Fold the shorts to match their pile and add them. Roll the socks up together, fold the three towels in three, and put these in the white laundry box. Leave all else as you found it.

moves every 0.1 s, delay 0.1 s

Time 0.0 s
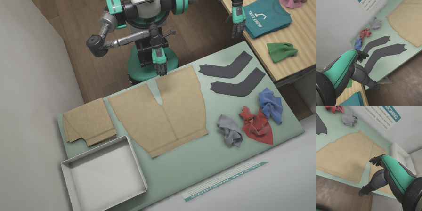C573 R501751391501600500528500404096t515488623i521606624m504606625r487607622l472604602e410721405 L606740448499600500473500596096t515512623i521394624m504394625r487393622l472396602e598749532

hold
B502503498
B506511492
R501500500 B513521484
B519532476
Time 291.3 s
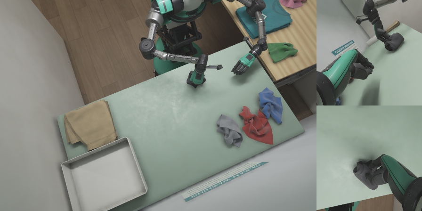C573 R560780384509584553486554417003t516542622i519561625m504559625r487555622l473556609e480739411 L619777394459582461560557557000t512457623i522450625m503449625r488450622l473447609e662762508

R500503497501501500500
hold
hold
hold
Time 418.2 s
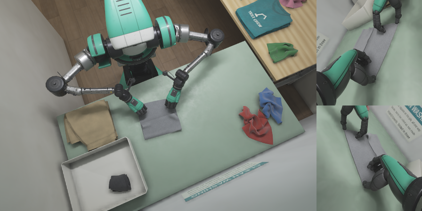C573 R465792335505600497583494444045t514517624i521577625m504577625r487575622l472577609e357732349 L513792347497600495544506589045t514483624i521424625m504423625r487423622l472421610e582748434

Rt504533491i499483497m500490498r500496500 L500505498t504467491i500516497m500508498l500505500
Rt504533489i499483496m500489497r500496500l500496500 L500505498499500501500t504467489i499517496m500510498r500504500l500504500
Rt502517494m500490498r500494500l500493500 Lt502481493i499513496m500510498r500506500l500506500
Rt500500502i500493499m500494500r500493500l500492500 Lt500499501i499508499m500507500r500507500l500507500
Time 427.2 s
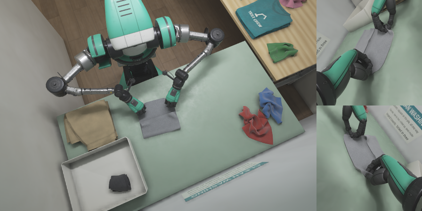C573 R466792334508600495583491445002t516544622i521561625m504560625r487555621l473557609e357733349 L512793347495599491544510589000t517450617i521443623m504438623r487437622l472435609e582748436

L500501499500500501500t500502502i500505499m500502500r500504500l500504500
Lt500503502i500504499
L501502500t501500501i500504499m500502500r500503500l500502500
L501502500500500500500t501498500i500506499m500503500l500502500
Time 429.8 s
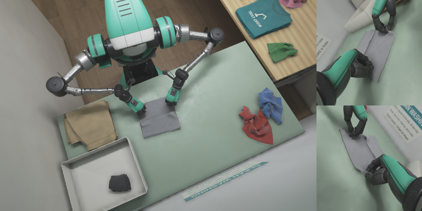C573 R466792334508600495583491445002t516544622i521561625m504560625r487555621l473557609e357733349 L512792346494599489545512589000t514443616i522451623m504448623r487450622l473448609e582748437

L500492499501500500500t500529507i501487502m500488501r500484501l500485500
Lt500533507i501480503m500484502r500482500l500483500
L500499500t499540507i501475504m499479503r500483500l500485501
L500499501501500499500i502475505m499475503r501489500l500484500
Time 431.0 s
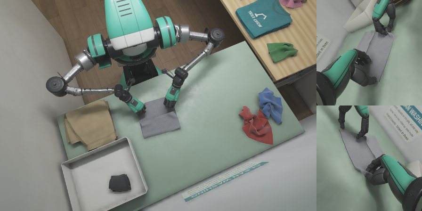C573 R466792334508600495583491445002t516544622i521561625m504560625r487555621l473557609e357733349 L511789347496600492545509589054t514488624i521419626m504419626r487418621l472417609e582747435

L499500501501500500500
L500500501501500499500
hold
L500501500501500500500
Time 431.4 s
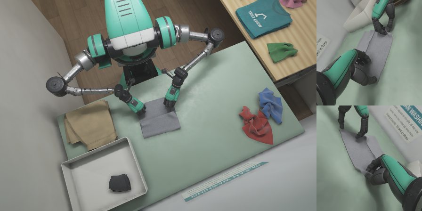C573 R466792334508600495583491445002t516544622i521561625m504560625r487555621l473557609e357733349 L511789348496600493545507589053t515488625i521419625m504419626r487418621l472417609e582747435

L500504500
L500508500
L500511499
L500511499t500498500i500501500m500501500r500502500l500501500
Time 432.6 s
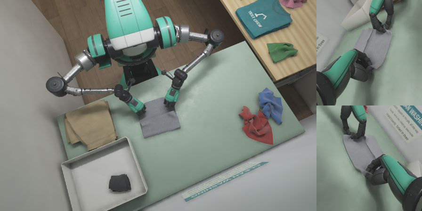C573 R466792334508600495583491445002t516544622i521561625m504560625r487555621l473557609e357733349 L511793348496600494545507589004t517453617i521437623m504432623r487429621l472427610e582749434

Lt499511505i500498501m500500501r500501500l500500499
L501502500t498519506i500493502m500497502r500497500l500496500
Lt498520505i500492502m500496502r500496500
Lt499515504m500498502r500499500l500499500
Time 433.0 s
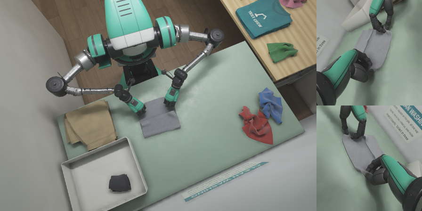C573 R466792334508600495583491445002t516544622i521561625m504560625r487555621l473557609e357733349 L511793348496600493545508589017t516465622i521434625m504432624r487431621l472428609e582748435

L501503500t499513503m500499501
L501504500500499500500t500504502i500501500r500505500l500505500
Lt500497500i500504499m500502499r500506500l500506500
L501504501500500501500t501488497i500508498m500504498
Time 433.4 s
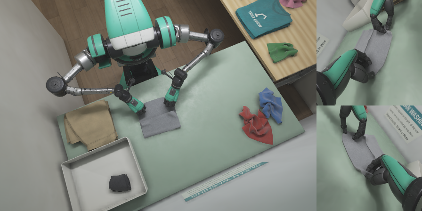C573 R466792334508600495583491445002t516544622i521561625m504560625r487555621l473557609e357733349 L511792348496600493545508589025t515471624i521431625m504430626r487432622l472429609e582748435

Lt502479493i499512497m500507498
Lt504474489i499515496m500509498r500501500l500501500
L501502499499500500500t503480491i499512496m500508498r500502500l500502500
L501502500t502485493i500512496m500507498r500503500l500503500
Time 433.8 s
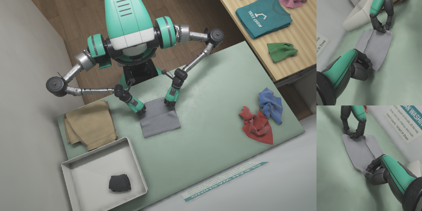C573 R466792334508600495583491445002t516544622i521561625m504560625r487555621l473557609e357733349 L511793348496600493545509589000t517453618i520440624m504437624r487437621l472434609e582748436

Li500513496m500506499r500504500l500504500
Lt501494498i500511497l500504500
L501502501500500500500t500498500i500508498m500503500r500503500
L501502501t499502502i500506499r500503500l501503500
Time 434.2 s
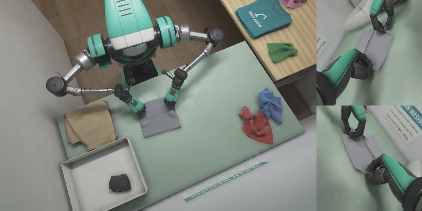C573 R466792334508600495583491445002t516544622i521561625m504560625r487555621l473557609e357733349 L511793348495600492545510589000t517450618i521442624m504440624r487441621l472439609e582748436

Lt499504502i500503499m500502500r500503500
Lt499506503i499501500m500501500l500502500
Lt499507503r500502500
Lt499508503i500499500m500501500l500501500
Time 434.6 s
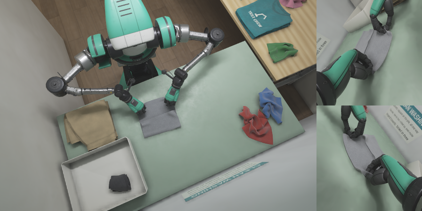C573 R466792334508600495583491445002t516544622i521561625m504560625r487555621l473557609e357733349 L511793348495599491545510589000t516453620i521443624m504440624r487444622l472442609e582748436

Lt500508503i500499501m500500501
Lt500508503
Lt500508503
Ll500501500
L501503500
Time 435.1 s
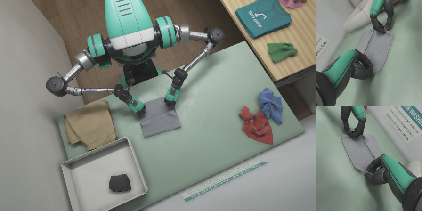C573 R466792334508600495583491445002t516544622i521561625m504560625r487555621l473557609e357733349 L511793348495599491545510589000t516456621i521442625m504439625r487445622l472442609e582748436

L501499500t499509502i500497500m500499500r500498500l500498500
L501494501t499513503i500495500m500497500r500493500l500493500
L501492501t499514502i500493500m500496500r500491500l501492500
L500492500t500507501i500497500m500499500r500494500l500494500
L500494499501500500500t500508500i500494500m500495500r500492500l500492500
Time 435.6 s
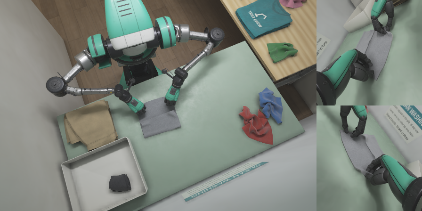C573 R466792334508600495583491445002t516544622i521561625m504560625r487555621l473557609e357733349 L511791348496600492545510589015t515467624i521438625m504436625r487439621l473437609e582747436

L500496499t500511500i500490500m500490500r500490500l500489500
L500497499502500499500t500514500i500486500m500486500r500489500l500487500
Lr500490500l500490500
L500498500502500499500
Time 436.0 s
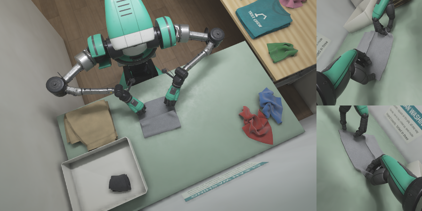C573 R466792334508600495583491445002t516544622i521561625m504560625r487555621l473557609e357733349 L511789348496600493545508589038t515479624i521427625m504426625r487427622l473425609e582747435

L500498499
L500498499502500499500
L500499499502500499500
L500500499502500499500
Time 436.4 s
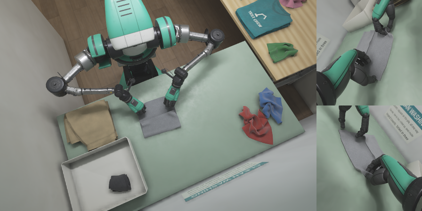C573 R466792334508600495583491445002t516544622i521561625m504560625r487555621l473557609e357733349 L511788348497600495545506589048t515485624i521421625m504421625r487422622l473420609e582748434

L500500500
L500500500501500499500
hold
hold
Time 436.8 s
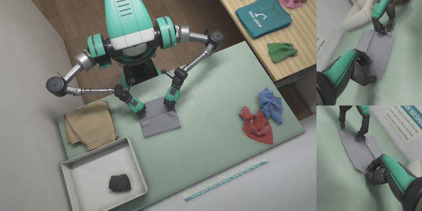C573 R466792334508600495583491445002t516544622i521561625m504560625r487555621l473557609e357733349 L511788348498600498545503589048t515485624i521421625m504421625r487421621l473420609e582748432

hold
L498505501500499500500
L497510501
L496512502500499500500
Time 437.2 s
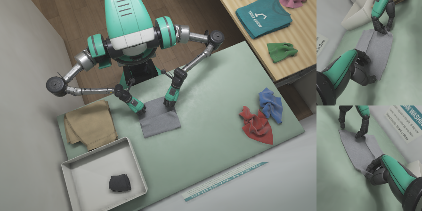C573 R466792334508600495583491445002t516544622i521561625m504560625r487555621l473557609e357733349 L511789348499600498544503590048t515485624i521421625m504421625r487421621l473420609e582748432

L497511502500499500500t500498500i500502500m500502500r500502500l500502500
L498507501t500494500m500501500
Lt500498500m500502500l500501500
L500503499t501495500i500502500r500505500l500504500
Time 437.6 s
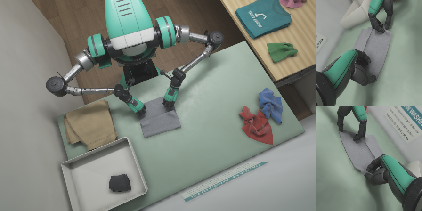C573 R466792334508600495583491445002t516544622i521561625m504560625r487555621l473557609e357733349 L510792349499600498543503590045t514483624i521423625m504422625r487423622l473421609e582750432

L500503499t502482497i500510499m500505499l500505500
Lt503469492i500516497m500509498r500504500
Lt504467489i500518496m500511497r500503500l500504500
Lt502478492i500515497m500511498r500506500l500506500
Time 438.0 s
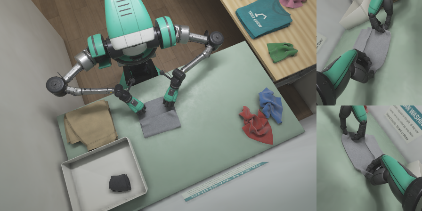C573 R466792334508600495583491445002t516544622i521561625m504560625r487555621l473557609e357733349 L510793349499600498543503590014t516460620i521435623m504429624r487428622l472426609e581750431

Lt501493498i500508498r500507500l500507500
L500501499499499501500t500499501i500507499m500505500r500507500l500507500
L500501499t499502502i500506499m500502501r500506500l500506500
Lt499506503i500503500
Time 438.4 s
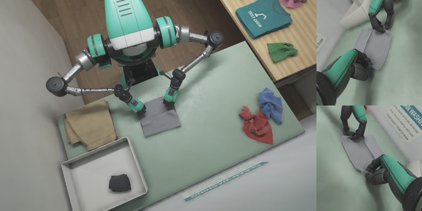C573 R466792334508600495583491445002t516544622i521561625m504560625r487555621l473557609e357733349 L509793348498600497543504590001t517454618i521438624m504438623r487436622l472434609e581750432

Lt499506503m500501501r500504500l500503500
Lt499505502l500502500
L501501500500500500500t499505502i500501500m500500501l500502500
Lt499505502i500500501r500502500
Lt499506502i500499501m500499501
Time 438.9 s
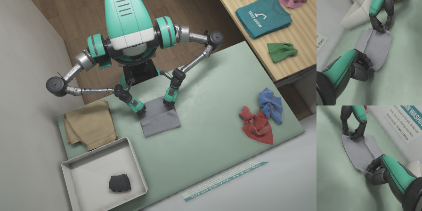C573 R466792334508600495583491445002t516544622i521561625m504560625r487555621l473557609e357733349 L509793348498600496543504590006t516460621i521439624m504438624r487440622l472439609e581750432

Ll500501500
Lt499505502m500500501r500501500
Ll500501500
hold
Lr500501500l500501500
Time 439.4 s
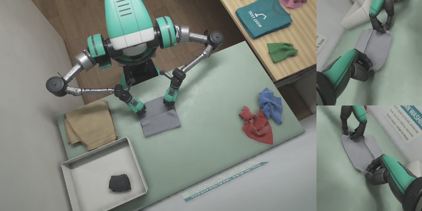C573 R466792334508600495583491445002t516544622i521561625m504560625r487555621l473557609e357733349 L509792348498600496543505590010t515464623i521439625m504438625r487442622l472440609e582750432

L500502500500500500500r501500500l501500500
Lr500497500l500497500
Lt500501500r500499500l500499500
L500501499499500501500t501493498i500503499m500502499r500501500l500501500
Lt502483494i499509497m500505498
Lt503473488i499514495m500508497
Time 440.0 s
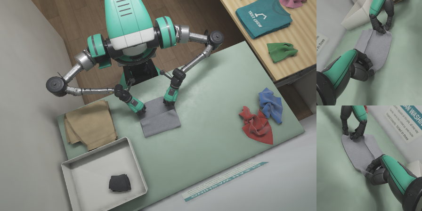C573 R466792334508600495583491445002t516544622i521561625m504560625r487555621l473557609e357733349 L509792348497600495543506590006t516461622i521440624m504439625r488442622l472440609e582750433

Lt503476488i499513495m500508497
Li499514495r500501500l500501500
L500500499t503478488i499515494m501507497l500502500
Li500516494r500502500
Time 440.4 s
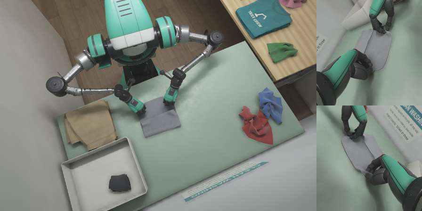C573 R466792334508600495583491445002t516544622i521561625m504560625r487555621l473557609e357733349 L509793348497600495543506590000t516454621i520441624m504442624r488444622l473442609e582750433

Lt504478488
L500499500m501508497l500501500
Lt503479489i498516494r500501500
Lm500508497r500501500l500501500
Li498514494l500501500
Lr500501500l500501500
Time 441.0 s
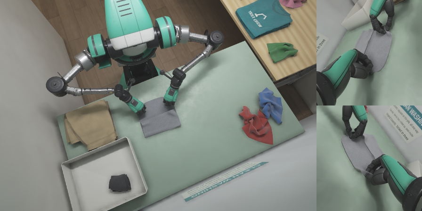C573 R466792334508600495583491445002t516544622i521561625m504560625r487555621l473557609e357733349 L509792348497600495543506590000t516448618i522444624m504443624r488445622l472443609e582750433

Lm501508497r500501500l500501500
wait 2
R500500499 L500499499t503483491
R500499499 L501498499
R500497499 L501496499r500501500l500501500
R500494499 L501494499t503483490i498516493m501509496
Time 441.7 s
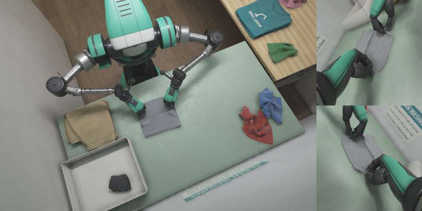C573 R466792334507600495583491445002t516544622i521561625m504560625r487555621l473557609e357733349 L510792348497600495543506590000t516448619i522443624m504443624r488447622l472445609e582750433

R500492498 L500493498e500495497
R501491497 L500492498
R501489497 L501490497i500517493
R501488497 L501489497
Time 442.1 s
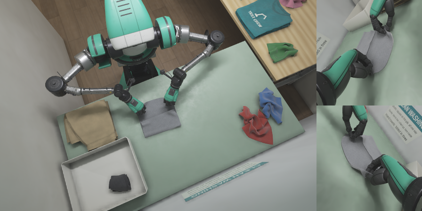C573 R466789333507600495583491445002t516544622i521561625m504560625r487555621l473557609e357731349 L510789347497600495543506590000t516448619i520442625m504443624r488447622l472446609e582748432

R501490497 L501491497
hold
L500499500
hold
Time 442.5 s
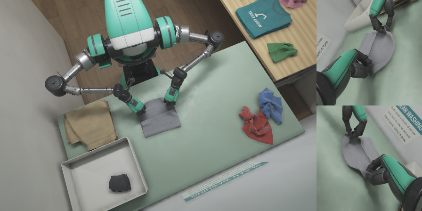C573 R467786332507600495583491445002t516544622i521561625m504560625r487555621l473557609e357730349 L510786346497600495543506590000t516448619i523444625m505443624r488447622l472446609e582747431

hold
R501495496502501501500 L501495497502499500500
R502489490504502502500e507490496 L503489493504498501500
R504486486506502503500e510487494 L504486489505497501500
R504487485507502503500e510489494 L504487487505497501500t503482490
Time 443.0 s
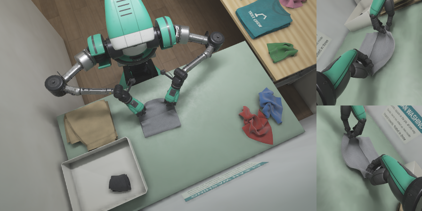C573 R467783330505600498582495443002t516544622i521561625m504560625r487555621l473557609e358728348 L511783344496600498541503591000t516448619i523444625m505443624r488447622l472446609e582748429

R504488484506501503500 L504489486505496502500
R504491484506501502500 L505492485506496502500r500501500
R505494483507501502500 L505493484506496502500i497516493m500510496l500501500
R505495482507502502500l500499500 L505494482507497502500
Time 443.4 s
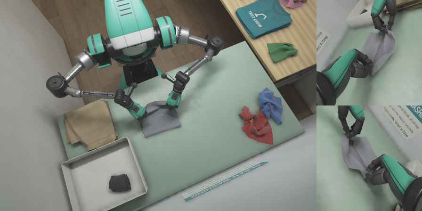C573 R468779325502600507581502442002t516544622i521561625m504560625r487555621l473557609e362725346 L512779340494600505537498593000t516447619i523444625m505443625r488448622l472446609e580748422

R505495482506502502500 L505496482507497502500t503482489
R504496482506501502500 L506497482506496501500
R505499483506501502500 L506499483506496501500
R505501482506502502500 L506500482506495501500
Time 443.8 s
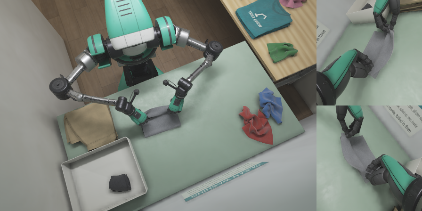C573 R471777317499598518580511441002t516543622i520560625m504560625r487555621l472556609e367724343 L515777332490598515532489594000t516448619i523445625m504444625r488448622l472446609e578748414

R505503482506503503500 L506503482507495501500
R505504482506503503500 L505505483507495501500
R505505483506503503500e518499492 L505506483506495502500
R505506483506503503500e517499493 L505506484506495501500i496516493
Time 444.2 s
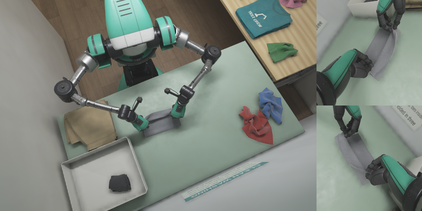C573 R473779310496596527577520440002t516543622i520560625m504560625r487555621l472556609e374725339 L517779325487596524526480594000t515446618i523445625m504447624r488448622l472446609e575749406

R504507484505504503500 L505506484505496501500r500501500
R504508485504504502500 L505508485505496501500t500514506i499499501m500498502l500501500
R503510486504503502500 L505510486505497501500t500510506i501504500m500502502r500502500l500504500
R504510486504503502500 L504511487505497500500t500509505i501506500m500503501r499500500l500501500
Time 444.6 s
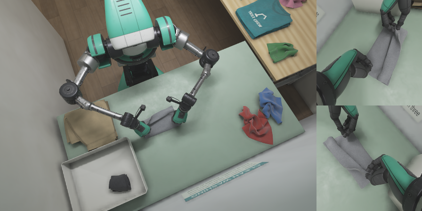C573 R475781304494594533574527438002t516543622i520560625m504560625r487555621l472556609e380725337 L519781319484594530521473594000t515447619i520442626m504447624r488449622l472447609e571750400

R504512486504503502500 L504512487504497500500i500507499m500502500
R504512487504503502500 L504512488504496501500t501498499i499508497m500503498r500499500
R502510492 L503509492503497501500t501502501i499505498m500501499l500499500
R500504497501501501500r500499500 L501504497
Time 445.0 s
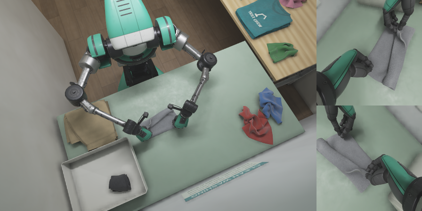C573 R476787298492591540570534437002t516543622i520560625m504560625r487555621l472556609e386728334 L521787314481591536517466593000t515451622i522444626m504449625r487449622l472448609e568751396

Lt500503501
Li500504499
R500499500 Lm500501500
hold
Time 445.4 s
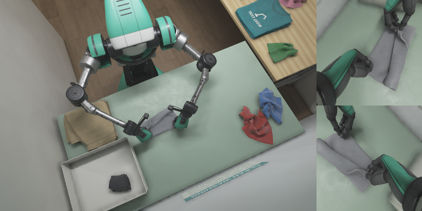C573 R476787298492591541570534437002t516543622i520560625m504560625r487554621l472556609e387729334 L521787313480591537516466593000t515451622i522444627m504449625r488449622l472447609e567751395

R500500500 L500499501t500503501
Rm501491496 L499494504497496497500t500507501i500501499m500497500r500497500l500497500
L498489508494492495500t500513502i500496500m499491501r500493500l500494500
L497488510492490494500t499517502i500493500r500492500l500492500
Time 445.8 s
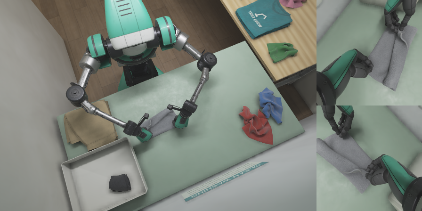C573 R476787298492591541569534437002t516543622i520560625m504560625r487554621l472556609e387729334 L520786314482592534512468594000t515453622i522444626m504448625r488447622l472446609e568751396

L497491511493490494500t500508501i500499500m500497500r500497500l500497500
L496495511494491494500t500507500i499496499m501495499r500495500l500494500
L495498512495493495500t500509500i499492499m501490499r500491500l500490500
L494500514495493495500t500514500i499486499m501487499r500486500l500489500
